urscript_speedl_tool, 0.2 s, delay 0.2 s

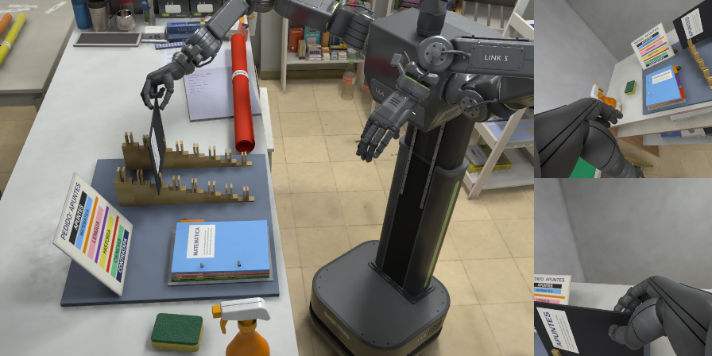R -268 778 1169, -9 67 -73, -100 -9 3, 15, tips 13 26 104, 20 53 106, 5 53 105, -8 34 55, -17 33 50. L 235 684 895, 0 100 0, 80 0 60, 81, tips 13 10 103, 18 -89 104, 3 -90 105, -11 -90 102, -24 -88 86. Base. Camera 990, 1 66 75, 100 -1 0

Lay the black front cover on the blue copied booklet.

speedl(in_tool([0.000, 0.000, 0.000, 0.00, 0.00, 0.00]), a=5) # right
rq_move(233) # right
set_thumb([-0.001, 0.015, 0.000]) # right
set_index([0.000, -0.022, -0.001]) # right
set_middle([0.000, -0.015, 0.000]) # right
set_ring([0.000, 0.000, 0.000]) # right
set_little([0.000, 0.000, 0.000]) # right
speedl(in_tool([0.000, 0.000, 0.000, 0.00, 0.00, 0.00]), a=5) # left
rq_move(0) # left
set_thumb([0.000, 0.000, 0.000]) # left
set_index([0.000, 0.000, 0.000]) # left
set_middle([0.000, 0.000, 0.000]) # left
set_ring([0.000, 0.000, 0.000]) # left
set_little([0.000, 0.000, 0.000]) # left
set_base([0.000, 0.000, 0.00])
